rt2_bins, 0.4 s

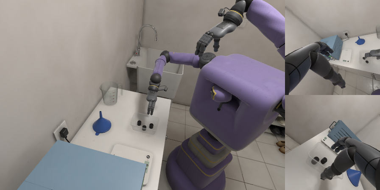R 500 -234 112, 23 23 -94, 68 66 33, 76, tips 17 -6 105, 26 86 107, 7 86 107. L 411 -50 555, 0 0 -100, -100 0 0, 83, tips 17 11 104, 26 -92 107, 7 -92 107. Camera 965 315 775, -45 -65 -61, -85 52 8

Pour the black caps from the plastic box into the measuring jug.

0 131 131 95 127 127 128 138 128 140 128 128 117 128 128 117 128 128 128 128 128 128 128 0 128 128 128 128 128 128 128 128 128
